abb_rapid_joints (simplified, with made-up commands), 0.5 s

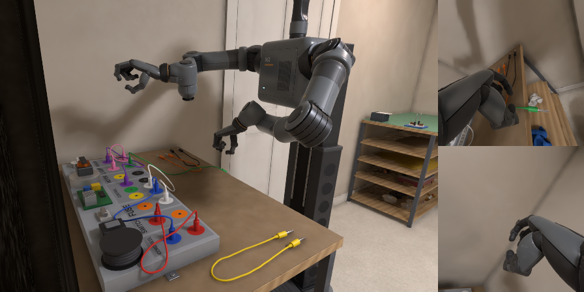R joints 74 49 -85 106 -4 -91 107, 683 -100 346, 72 -25 -65, 61 -23 76, 9, tips 18 28 108, 26 65 108, 6 44 75, -13 40 67. L joints 44 38 -98 131 -3 -66 61, 302 -84 69, 14 1 -99, -55 83 -7, 9, tips 17 -29 107, 26 -65 109, 6 -43 75, -13 -40 67. Torso joints 751. Base. Camera 762 864 408, -40 -87 -28, -91 41 4
T_ROB_R: MoveAbsJ [74.4,49.4,-84.9,106.4,-4.4,-91.5,106.6], v10, fine, tool0;
T_ROB_R: g_MoveTo 9.4;
T_ROB_R: Set_thumb [17.5,28.3,107.9];
T_ROB_R: Set_index [25.6,64.6,108.4];
T_ROB_R: Set_middle [5.6,43.9,75.0];
T_ROB_R: Set_ring [-13.1,40.3,66.6];
T_ROB_L: MoveAbsJ [44.4,38.3,-97.9,131.1,-2.8,-65.9,60.9], v10, fine, tool0;
T_ROB_L: g_MoveTo 8.9;
T_ROB_L: Set_thumb [17.4,-28.6,107.4];
T_ROB_L: Set_index [25.6,-64.6,108.6];
T_ROB_L: Set_middle [5.6,-43.4,75.2];
T_ROB_L: Set_ring [-13.1,-40.4,66.6];
Set_torso [751.4];
Set_base [0.0,0.0,0.0];

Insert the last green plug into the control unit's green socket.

T_ROB_R: MoveAbsJ [74.3,49.4,-85.0,106.3,-4.5,-91.4,106.7], v10, fine, tool0;
T_ROB_R: Set_thumb [17.6,28.2,108.5];
T_ROB_R: Set_index [25.4,64.5,108.4];
T_ROB_R: Set_middle [5.6,43.9,74.9];
T_ROB_R: Set_ring [-13.4,40.6,67.0];
T_ROB_L: MoveAbsJ [45.6,39.9,-102.6,124.5,-7.1,-50.6,54.1], v100, fine, tool0;
T_ROB_L: Set_thumb [17.8,-28.3,107.4];
T_ROB_L: Set_index [25.4,-64.6,108.7];
T_ROB_L: Set_middle [5.6,-43.5,74.6];
T_ROB_L: Set_ring [-13.1,-40.3,66.9];
